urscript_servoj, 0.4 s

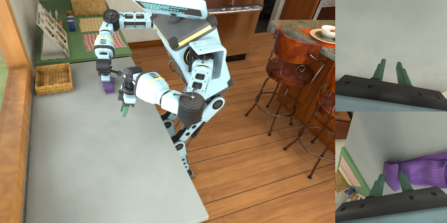R joints 120 18 -119 94 -89 98 -92, 459 -199 835, -15 -58 -80, 20 78 -60, 38. L joints 113 62 -86 127 76 -85 64, 453 266 940, 26 -1 -97, 3 100 0, 30. Torso joints 410. Base. Camera 596 1180 1741, -28 -70 -65, -94 33 5
servoj([2.0866, 0.3188, -2.0799, 1.6332, -1.5574, 1.7178, -1.5982]) # right
rq_move(167) # right
servoj([1.9635, 1.0884, -1.4996, 2.2234, 1.3230, -1.4834, 1.1130]) # left
rq_move(185) # left
set_torso([0.410])
set_base([0.000, 0.000, 0.0000])

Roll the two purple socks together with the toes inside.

servoj([2.0960, 0.3992, -2.0341, 1.7107, -1.5841, 1.6220, -1.6143]) # right
rq_move(140) # right
set_base([0.000, 0.000, 0.0001])
